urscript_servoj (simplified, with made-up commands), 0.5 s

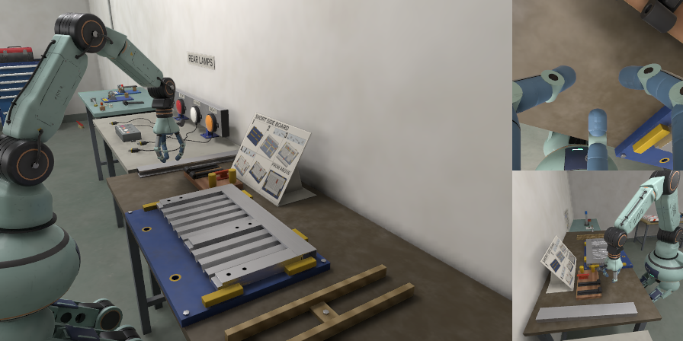R joints -16 21 98 -10 55 124, 451 106 882, -5 -11 -99, -22 -97 12, 42, tips 0 -29 147, 25 15 147, -25 15 146. Torso joints 181. Base. Camera -229 -1081 1347, 64 68 -37, 72 -69 -1
servoj([-0.2724, 0.3720, 1.7139, -0.1685, 0.9613, 2.1693])
rq_move(180)
set_thumb([0.000, -0.029, 0.147])
set_index([0.025, 0.015, 0.147])
set_middle([-0.025, 0.015, 0.146])
set_torso([0.181])
set_base([0.000, 0.000, 0.0000])

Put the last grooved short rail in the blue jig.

servoj([-0.2718, 0.3701, 1.7161, -0.1681, 0.9603, 2.1686])
rq_move(179)
set_thumb([0.000, -0.030, 0.147])
set_middle([-0.025, 0.014, 0.146])
set_base([0.010, 0.041, 0.0000])
